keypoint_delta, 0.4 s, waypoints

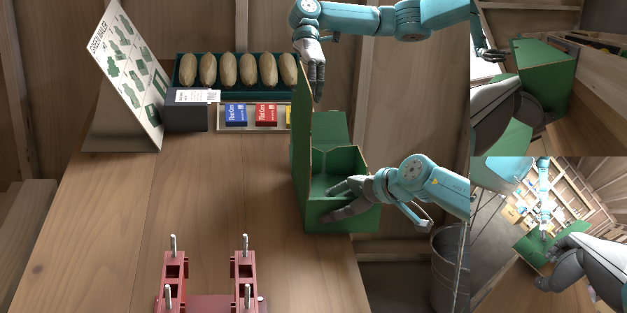R 185 639 1452, -4 93 -35, 5 -35 -93, 44, tips 15 17 124, 21 76 125, 4 76 125. L 178 734 1088, -78 62 -9, 8 -6 -100, 4, tips 12 -37 123, 21 -56 125, 4 -57 123. Base. Camera 772, 0 48 88, 100 0 0

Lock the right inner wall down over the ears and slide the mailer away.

R497508532506499489506489483t500499500i500500500m500501500 L499507498500501506501500497t504480492i499515493m500501499 B499500500
